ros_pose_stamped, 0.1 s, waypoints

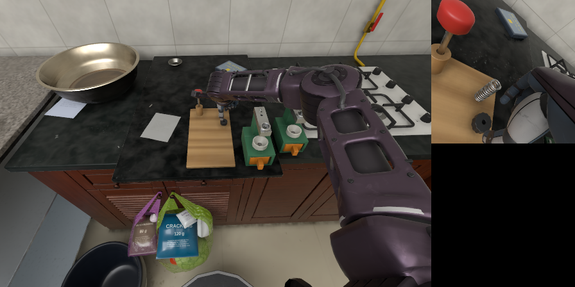R 651 -149 67, -1 -1 -100, 88 -48 0, 26, tips 13 12 104, 13 66 105, 5 36 62, -8 34 56, -18 33 50. Base. Head -11 50. Camera 127 -16 539, 63 -12 -77, -19 -98 0
pose: {position: {x: 0.6507, y: -0.1487, z: 0.0673}, orientation: {x: 0.860, y: 0.511, z: -0.005, w: 0.002}}
gripper: {position: 0.0264}
thumb: {thumb_x: 0.0126, thumb_y: 0.0123, thumb_z: 0.1044}
index: {index_x: 0.0126, index_y: 0.0662, index_z: 0.1053}
middle: {middle_x: 0.0051, middle_y: 0.0364, middle_z: 0.0623}
ring: {ring_x: -0.0083, ring_y: 0.0339, ring_z: 0.0557}
little: {little_x: -0.0180, little_y: 0.0332, little_z: 0.0503}
base: {forward: 0.0000, left: 0.0000, turn_left: 0.000}
head: {pan: -0.191, tilt: 0.874}

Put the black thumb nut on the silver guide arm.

pose: {position: {x: 0.6507, y: -0.1487, z: 0.0373}, orientation: {x: 0.859, y: 0.511, z: -0.005, w: 0.002}}
gripper: {position: 0.0260}
thumb: {thumb_x: 0.0127, thumb_y: 0.0120, thumb_z: 0.1040}
index: {index_x: 0.0127, index_y: 0.0663, index_z: 0.1053}
middle: {middle_x: 0.0051, middle_y: 0.0364, middle_z: 0.0630}
ring: {ring_x: -0.0084, ring_y: 0.0333, ring_z: 0.0551}
little: {little_x: -0.0176, little_y: 0.0334, little_z: 0.0489}
base: {forward: 0.0002, left: 0.0000, turn_left: 0.000}
head: {pan: -0.188, tilt: 0.863}
